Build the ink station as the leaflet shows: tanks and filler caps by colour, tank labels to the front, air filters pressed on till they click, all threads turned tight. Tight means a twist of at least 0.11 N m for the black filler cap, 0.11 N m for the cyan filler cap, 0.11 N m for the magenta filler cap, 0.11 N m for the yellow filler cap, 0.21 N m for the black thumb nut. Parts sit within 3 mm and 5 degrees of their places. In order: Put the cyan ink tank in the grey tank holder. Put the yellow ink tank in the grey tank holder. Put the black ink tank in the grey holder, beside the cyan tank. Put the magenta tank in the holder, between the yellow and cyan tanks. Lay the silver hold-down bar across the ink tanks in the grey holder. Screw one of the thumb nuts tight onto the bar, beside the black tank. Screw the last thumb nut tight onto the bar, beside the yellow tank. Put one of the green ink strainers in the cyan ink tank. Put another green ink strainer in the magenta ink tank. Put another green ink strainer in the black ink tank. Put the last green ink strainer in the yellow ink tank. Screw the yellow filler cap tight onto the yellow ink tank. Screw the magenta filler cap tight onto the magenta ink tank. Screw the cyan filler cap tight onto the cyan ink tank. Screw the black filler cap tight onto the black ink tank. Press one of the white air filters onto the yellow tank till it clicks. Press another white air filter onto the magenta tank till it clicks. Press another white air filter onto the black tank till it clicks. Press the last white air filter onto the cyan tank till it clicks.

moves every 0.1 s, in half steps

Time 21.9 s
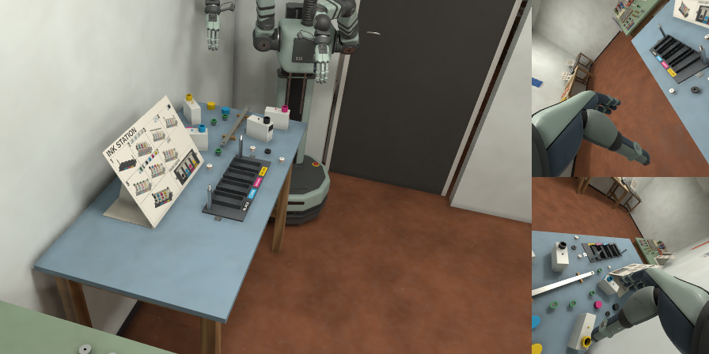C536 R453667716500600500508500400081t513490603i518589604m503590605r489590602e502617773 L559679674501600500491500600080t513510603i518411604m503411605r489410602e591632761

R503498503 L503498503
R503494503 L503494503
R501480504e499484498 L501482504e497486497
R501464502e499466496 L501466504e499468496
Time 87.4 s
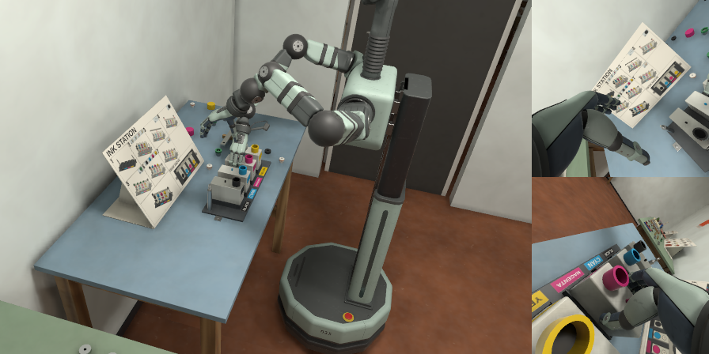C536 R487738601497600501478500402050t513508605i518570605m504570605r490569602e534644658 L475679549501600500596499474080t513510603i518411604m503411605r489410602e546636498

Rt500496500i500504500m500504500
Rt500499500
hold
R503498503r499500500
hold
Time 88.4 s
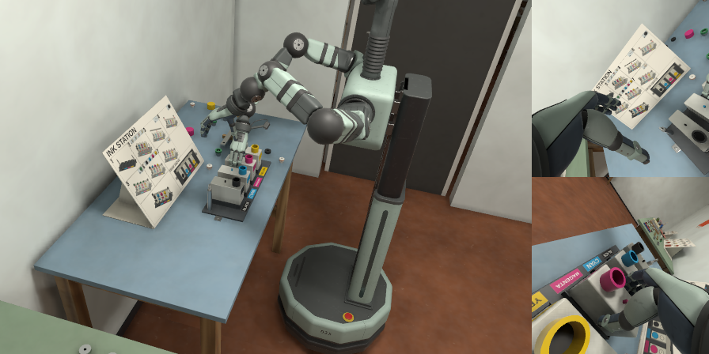C536 R487736601497600500479500402054t513506605i518573605m504572605r489572602e535642659 L475679552501600500596499474080t513508604i518414605m503413605r490414602e546634500

R504436511500504500500 L501498574t500489500i500510500m500511500r500510500
R503422531500508500500i500495500m500495500r500495500 L500498594t500489500i500510500m500511500r500511500
R503418550500516500500t500504500i500495500m500495500r500495500 L500498606500502500500t500489500i500510500m500511500r500511500
R503430573499524498500t500504500 L500498611t500489500i500511500m500511500r500511500
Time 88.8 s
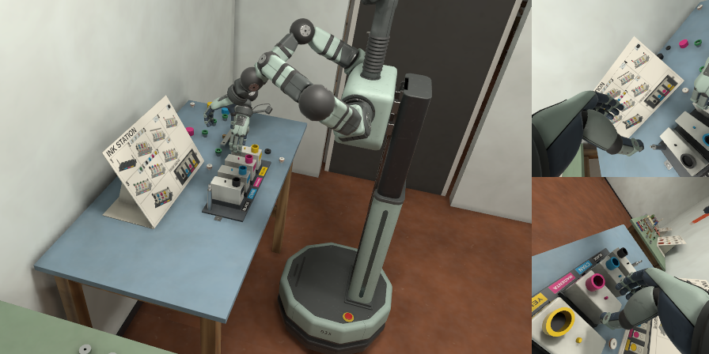C536 R488720607497600501471500404043t513510605i518566605m504566605r489566602e540629664 L474679571501600499596499473055t513495605i518427606m503427605r490427602e539623512

R502448593499530498500t500504500 L499498609t500495500i500501500m500501500r500505500
R502470604500534500500t500503500i500498500m500498500 L499498607t501485498i500507499m500503499r500505500e459470587
R503486607500538500500t500511498i500493499m500496499 L497500608501502502500t500499500i500502500m500502500r500502500e461478591
R503496607500538500500t499500500i500499500m499500500 L498510605t500498500i500505500m500505500r500503500e464484594
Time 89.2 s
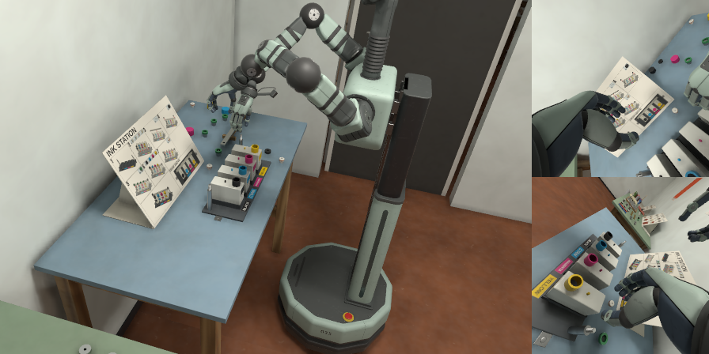C536 R488712626498600500451499413036t513514605i518563605m504563605r489564602e548620677 L473679592501600499596499473039t513484604i518434605m503431605r490433602e530615531

R502498610500536500500t500499500i500502500m500501500 L500520604t499502500i500501500m500502500r500502500e465492596
R502500610500536500500 L500536598t500487498i500507499m500502500
R502500610500536500500m500501500e529498557 L499550592500502500500t499500500i500501500
R502500610500536500500e531500555 L498560588t500502500m500502500
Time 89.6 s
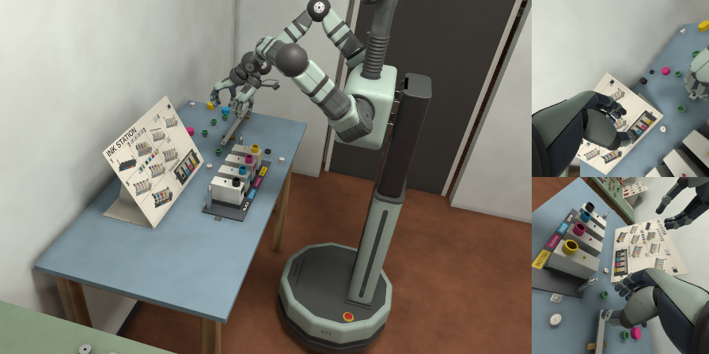C536 R488712654498600500426499433036t513515604i518564605m504564605r489564602e555617690 L472687617500600499596499472029t513479603i518439605m504435605r490436602e523615552

R501498608499538498500e530500547 L499566584
R501498608502538499500e528502541 L500570581
R503498607502536499500 L499570579i500499500
R503498607500536500500 L499568579
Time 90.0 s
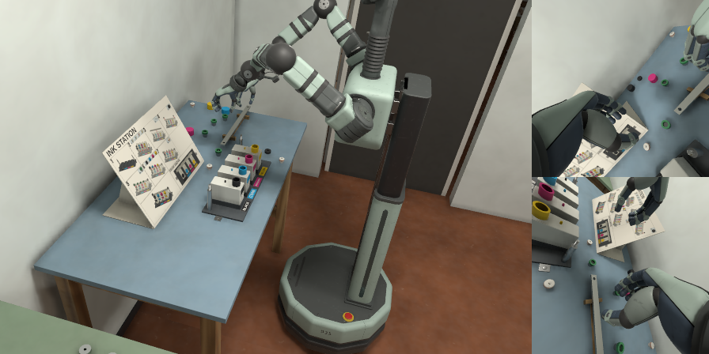C536 R488712678499600501410499456036t513515604i518564605m503564605r489564602e563617700 L471703635501600499596499471035t512485604i518437605m504436605r490436602e517623572

R501498608500538500500 L499568579
R500500606500538500500 L498570577500502500500
R500500606500536500500 L499572573
R502500606502536499500 L500568564
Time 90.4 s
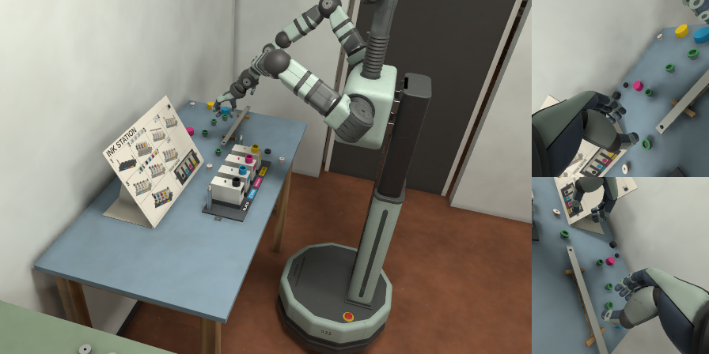C536 R489713703499600500401499483036t513515604i518564605m503564605r489564602e568619707 L471719653501600498596499470036t512485604i518436605m504436605r490436602e517636591

R502506604502538499500 L501562549
R502522599500536500500 L501544527
R502538593500532500500 L502528510503502501500
R502552576500526500500 L500512500
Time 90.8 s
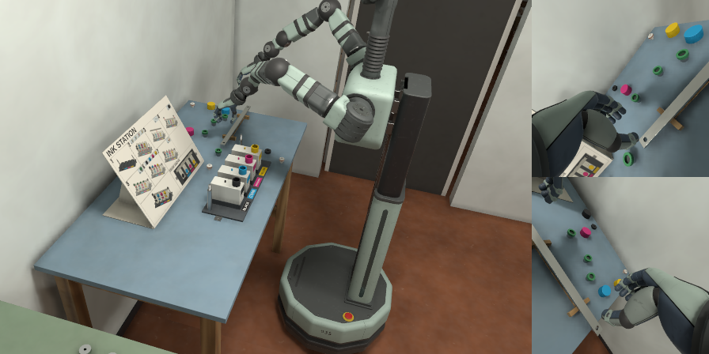C536 R489717724500600500400500508036t513515604i518564605m503564605r489564602e568625712 L471729661501600499595499470036t512485604i518436605m504436605r490436602e518645599

R501556555503520501500
R501544532503512501500
R502526510
R502510499500502500500
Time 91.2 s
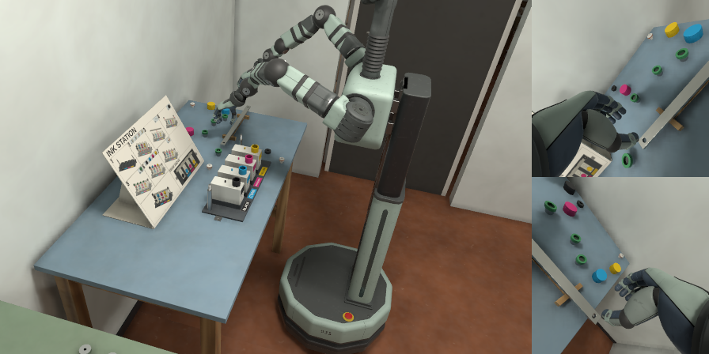C536 R489728735500600501402500520036t513515604i518564605m503564605r489564602e565632715 L471730661500600499595499470036t512485604i518436605m504436605r490436602e518645599

hold
hold
R501498497
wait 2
R501498496 L502498495
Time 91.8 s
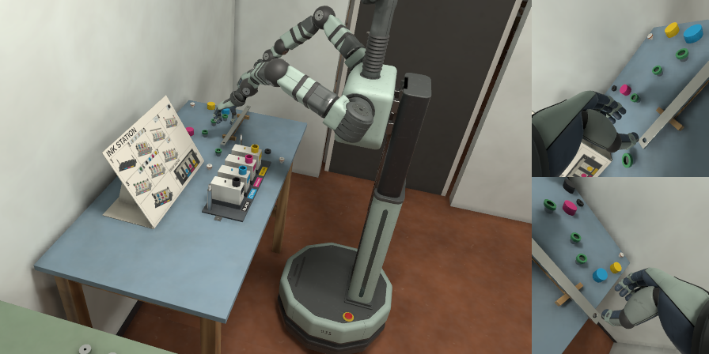C536 R489729735500600500402500521036t513515604i518564605m503564605r489564602e564633715 L471730661500600499595499470036t512485604i518436605m504436605r490436602e518645599

R500498494 L502498493
L500498494
hold
hold
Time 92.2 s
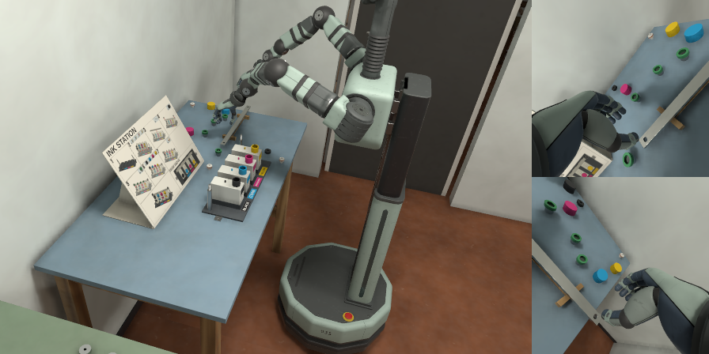C536 R489729734500600500402500521036t513515604i518564605m503564605r489564602e564633715 L470730660500600499595500470036t512485604i518436605m504436605r490436602e517645598

hold
R503508497 L503510497
R505520496 L503524497
R503542497501500502500 L504544499
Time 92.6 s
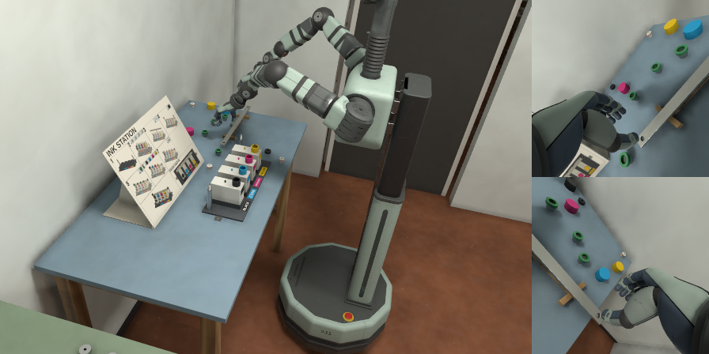C536 R489732734500600500402499521036t513515604i518564605m503564605r489564602e564634715 L471734660500600499595500470036t512485604i518436605m504436605r490436602e517647599

R503558497 L502560499500498500500
R501562497 L501564497
R501558497t500502500i500499500m500498500r500498500 L503558497t500499500i500502500m500501500r500502500
R503546497t500505500i500495500m500495500r500495500 L501546496t500496500i500505500m500505500r500505500
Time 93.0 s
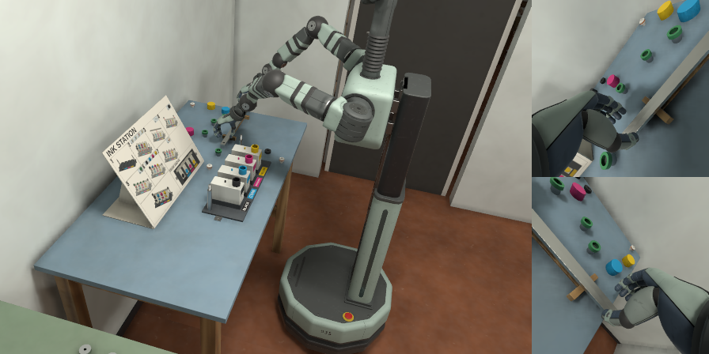C536 R489746734500600501402499521035t513516604i518563605m503563605r489563602e559643716 L471747661501600499595499470035t512485604i518437605m504437605r490437602e517656602

R503532497t500509500i500492500m500492500r500491500 L501532497t500492500i500509500m500508500r500509500
R503520497t500510500i500490500m500490500 L503520497t500489500i500508500m500510500r500510500
R503510497t500504500i500496500m500495500 L503512497m500505500r500505500
R501504497t500504500i500496500m500496500r500496500 Lt500498500i500504500m500504500r500504500
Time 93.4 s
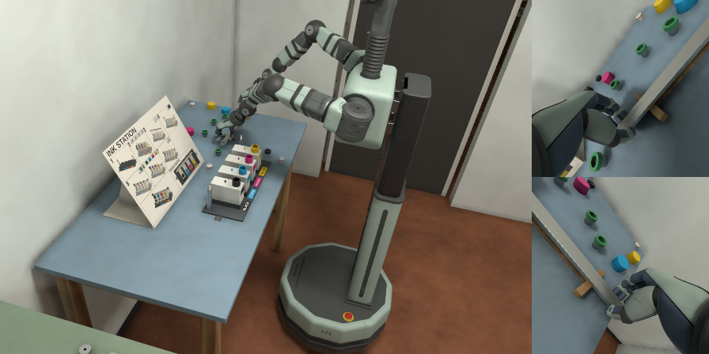C536 R489750734499600501402499521019t513524605i518555605m503554605r489555602e558648716 L471752660500600499595499470018t513476604i518445605m504446605r490446602e517660603

Rt500504498m500499499r500495500 Lt500497499i500504499m500501499r500504500
Rt501517494i499490497m500495498r500495500 L501500497t502485495i500510497m500505498r500505500
Rt503528488i499485494m500492497 Lt503473489i499516494m500507497
Rt503529487i499484494m501492497r501495498 Lt504470486i499517493m500508497r500506498
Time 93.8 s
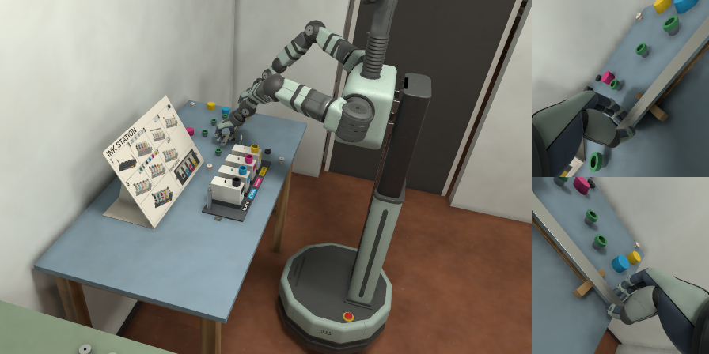C536 R489750734499600501402499521015t513526604i517553605m503553605r489552603e558648716 L471752661500600499595499470014t513475604i517447605m503447604r489448603e517661603

Rt503529487i500484494m501491497r501494498 Lt504470486i499518493m500509497r501507497
Rt503528488 Lt503471487
Rt503526489i500485495m500492497 Lt503473488i500516494m501508497r501506498
R501496497t502523491i499488496m500494498r500495498 Lt502477491i499513495m501506498r500504498
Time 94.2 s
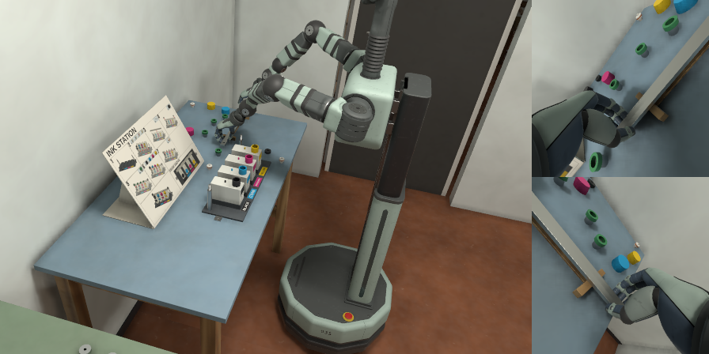C536 R489750734499600501402499521014t513526604i518553605m504552605r489552602e558648716 L471752661500600499595499470014t513475604i518448605m503448605r490449602e517661603

R501490497t501520493i499490497m500495498r500496499e503502503 L503492497t502480492i499511496m500504498r500504499
R503480497t501517494i499491497m500496498e506494504 L503482497t501483494i499509497m500504499r500503499
R503464490t501515495i499492497r501497499e506478498 L501466491t501485495i500508497m500503499e493482486
R501450480t501513496i499493498m500497499e506466493 L501450480t501486496i500508498
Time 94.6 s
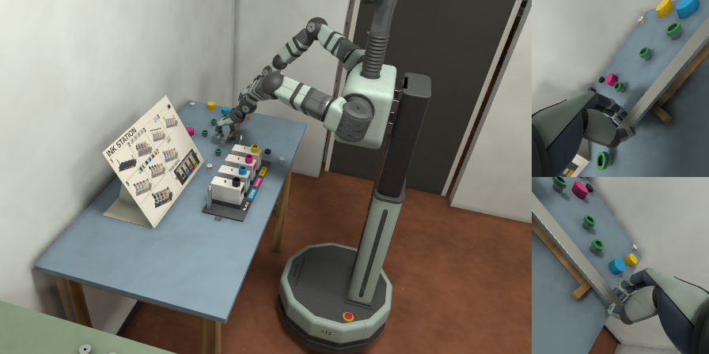C536 R489745733499600501402499521015t513525604i518553605m503553605r489552603e559645717 L471747660500600499595499470015t513475604i517447605m503447605r489448603e516658601

R499436462e508454486 L501438461
R499428445t501515495i500492498m500496499e507444478 L501430444
R501428432t501516494i500491497e507442474 L500428430
R501428421t501516495e505444468 L499428422
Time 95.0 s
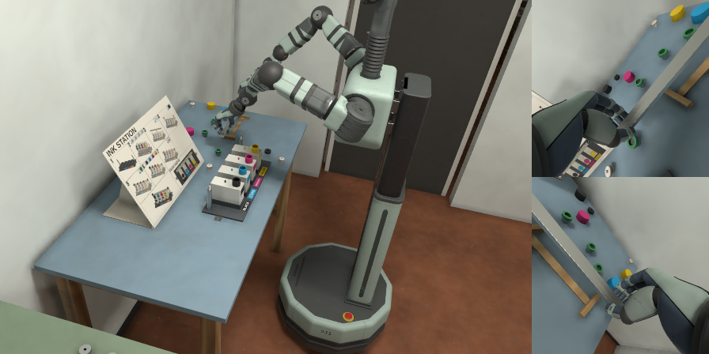C536 R489730721499600501402499521015t513525604i518553605m503553605r490552603e562632713 L470732647500600499595500470015t513475604i517447605m503447605r489448603e513644589

R500430419 L500430419
R498432420t501517494m500495498 L500432419
R500438417 L500438417
R499448415 L499448415
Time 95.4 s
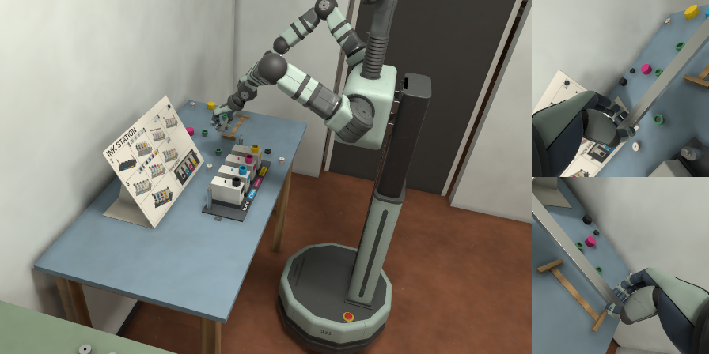C536 R488716703499600500402498521015t513525604i518553605m503553605r490552603e564620704 L470718629500600500596500470015t513475604i517447605m503447605r489448603e512630571

R499462415 L498464413
R499476415 L498478413
R499490415 L497490416
R499496415 L497496416
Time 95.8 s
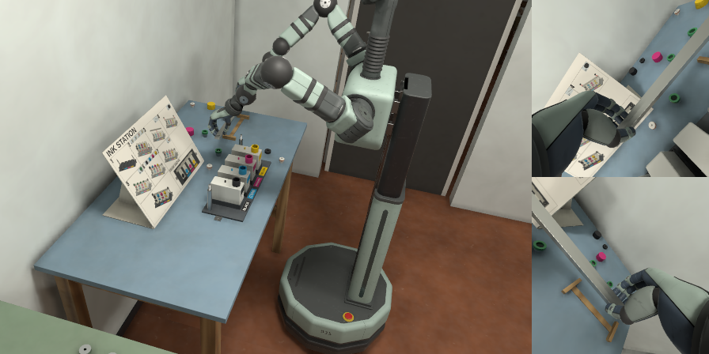C536 R487712684499600500402498521015t513525604i518553605m503553605r490552603e561614693 L469714611501600499596499470015t513475604i517447605m503447605r489448603e515625553

R500498417 L500498417
R500500417 L500498417e514508421
R501500416 L500498417e515514420
R501498416 L499498415
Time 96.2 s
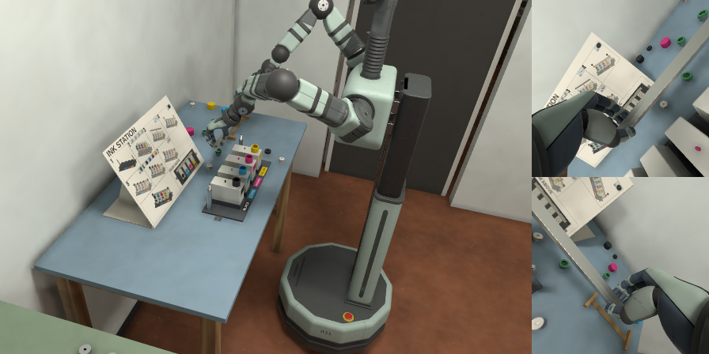C536 R486712665498600500402498521015t513525604i518553605m503553605r490552603e556613681 L469714592501600499596499470015t513475604i517447605m503447605r489448603e518627535

R500498417 L500498417t500486495
R500498419 L500498417
R500500419e482510445 L500500417
R501502421e482514445 L500502419t501484495i500509497
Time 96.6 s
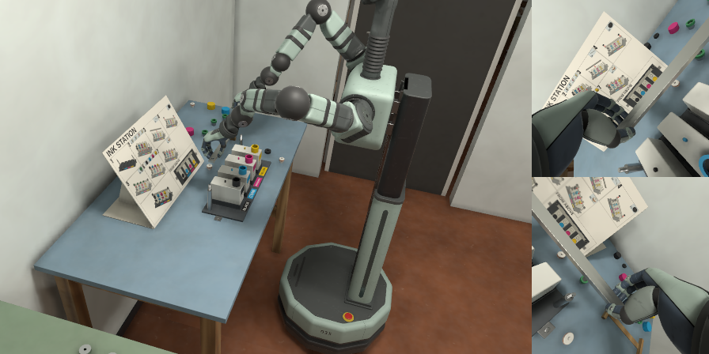C536 R486712646498600500402498521015t513525604i518553605m503553605r490552603e552613667 L468714573501600500595499470015t513475604i518447605m503447605r489448603e526630518

R500512425e479520444 L502512423t501482494i500510496m500504498r501504498
R500524430 L500524430t501481493
R498534443e472536459 L498534443t501481494
R500538460e468544482 L500536460t501479493i499511497m500504499r500503499
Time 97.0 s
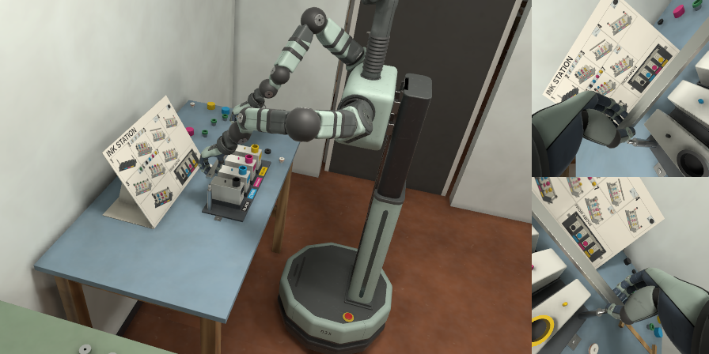C536 R485718631498600500402498521015t513525604i518553605m503553605r490552603e547619656 L468721559501600500596499470015t513475604i518448605m503448605r490448602e532638506

R501530480e472538500 L501528480t502478492i499512496m500505499
R502518495r500496498e482526504 L504518494
R504506501e490514502 L504506501t501481493i499511496
Lt501483494i499510496m500504498
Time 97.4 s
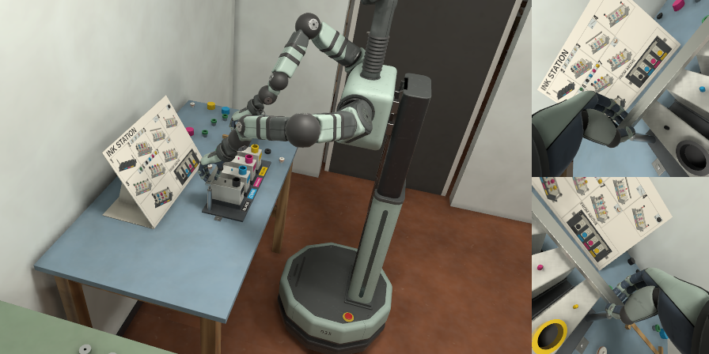C536 R485722630498600500402498521015t513525604i518553605m503553605r489552602e544624657 L468724557501600499596499470015t512475604i517447605m503447605r489448602e533642504

R504498501 Lt501485495i500509497
L502498499t501486495i500508497
hold
hold
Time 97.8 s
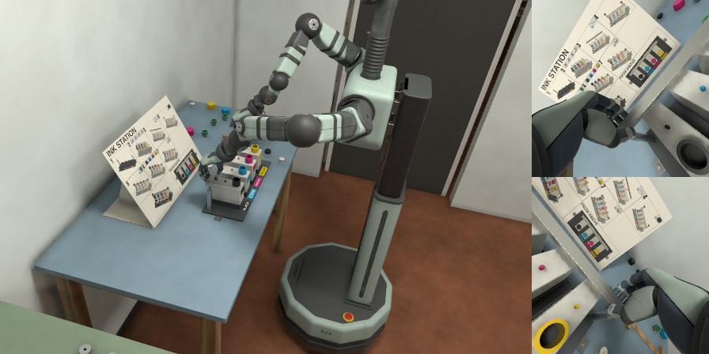C536 R485722629498600500402498521015t513525604i518553605m503553605r489552602e543624657 L468725557501600499596499470015t512475604i518447605m503448605r489448602e533642504

R502498506 L503496503t501482494i499510497
R503498508 L504496505t501479492i499511496m501505498
Lt501478492i500512496r501504498
Li500513496m501506498
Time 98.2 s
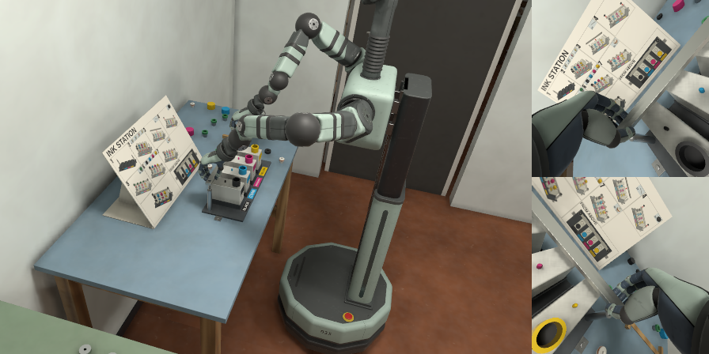C536 R485722630498600500402498521015t513525604i518553605m503553605r489552602e543624657 L468724557501600499596499470015t512475604i518447605m504448605r490448602e533641505

Lm500506498
Lr500503499
Lt501481493i499511496m500505498
R503502503 L503500501t501483495i499510497m500504499r500502499
R503506503 L503504501t501484495i499509497
R503510503502502499500 L503508501t500485495
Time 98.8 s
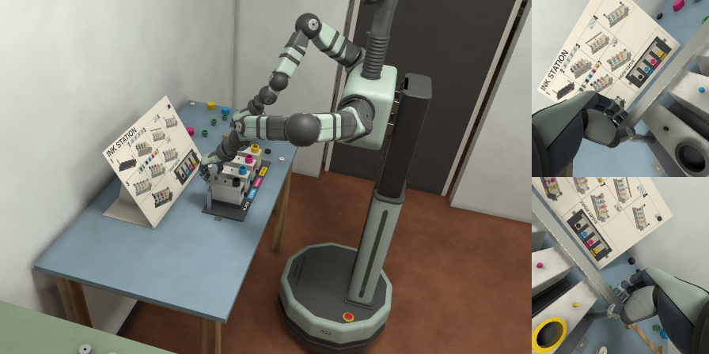C536 R485723630498600500402498521015t513525604i518553605m503553605r489552602e543624657 L468725557501600499596499471015t513475604i517447605m503447605r490448602e532642505

R503512501 L503512501t500486496
R503510501500500500500e491514505 L502510499t500487496i500508497r500501500
R503508501e490516512 L502506499m500503499
R503504503e491514512 L503504501t500487496i500507498
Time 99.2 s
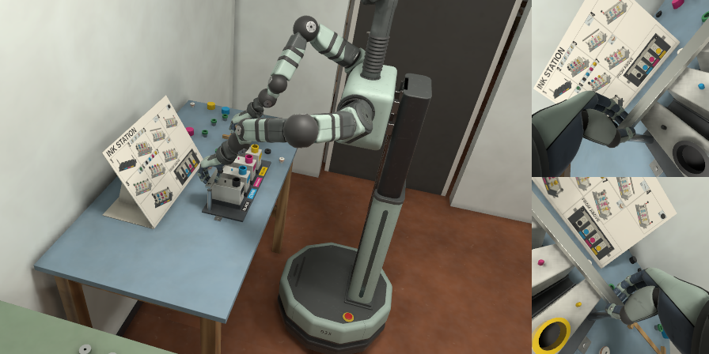C536 R485726630499600501402499521015t513525604i518553605m503553605r489552602e542627658 L468727557501600499596499471015t512475604i517447605m503448605r490448602e532643505

Re493512509
L503498501501502502500t500485495i499509497m500504498r500502499
Lt501484495
L504498501500500500500
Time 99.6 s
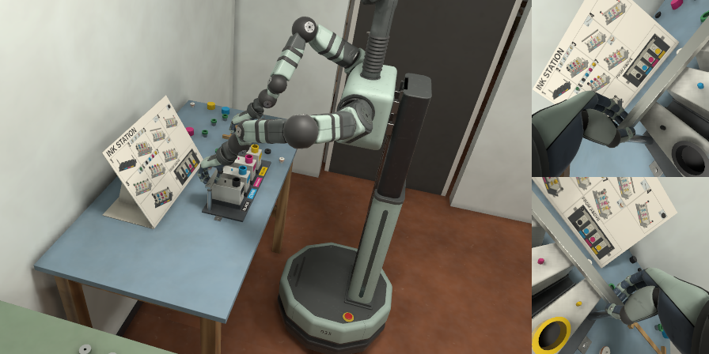C536 R485726630499600501402499521015t513525604i518553605m503553605r489552602e541628659 L468728557500600500595499470015t513475604i517447605m503447605r490448602e532643505

Lt501483495i500510497
R503500503 L503498501t501482494i500511497m501505498
R503506503 L503504501
R503512503 L503510501
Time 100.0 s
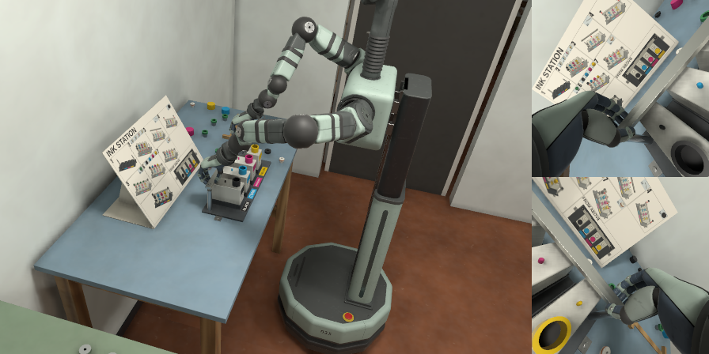C536 R485727630499600501402499521015t513525604i518553605m503553605r489552602e541628659 L468729558501600500595499470015t513475604i517447606m504447605r490448602e531643505

R503516501 L502514499t500484494i500510496
R503516501 L502516499t500485495i500509497r500501500
R503512501 L504512501t500486496m500504499
R503506503 L503504501t500485495
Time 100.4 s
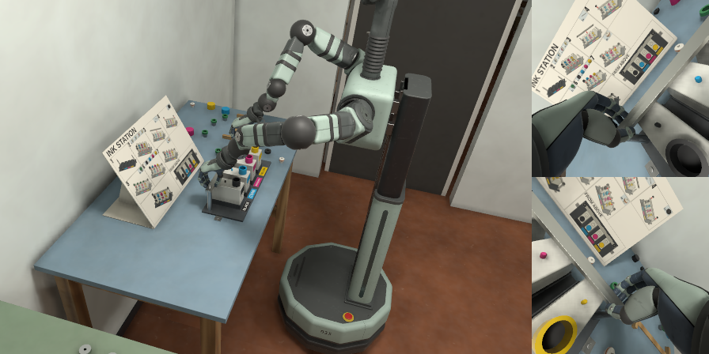C536 R485730630499600501402499521015t513525604i518553605m503553605r489552602e539631658 L468732557501600499595499470015t513475604i518447605m504447605r490448602e530644505

Lt500484495
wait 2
Rt500512497i499493498m501497499r500498499 Lt500489497i499506498m500503499
R503498501t500504499i500498499m500499499r500499500 L503496501t500497500i500502500m500501500r500501500
Rt500499500i500501500m500501500r500501500 Lt500501500i500499500m500499500r500499500
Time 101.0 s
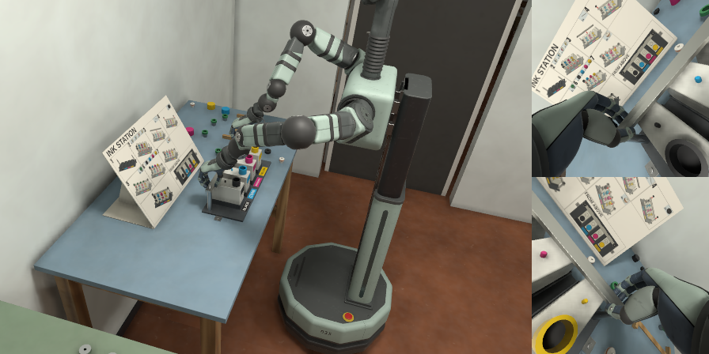C536 R485731630499600501402499521016t513524604i518553605m503553605r489552602e539631658 L468732557501600499595499470016t513476604i518447606m504447605r490448602e530644506

hold
R503498503i500501500m500501500r500501500 Li500499500m500499500r500498500
Rt500499500i500501500m500501500r500501500 Lt500501500i500499500m500499500r500498500
Rt500497500i500504500m500504500r500504500 Lt500503500i500496500m500496500r500496500
R503494501t499494500i500505500m500506500r500508500 L503496501t500507500i500494500m500494500r500493500
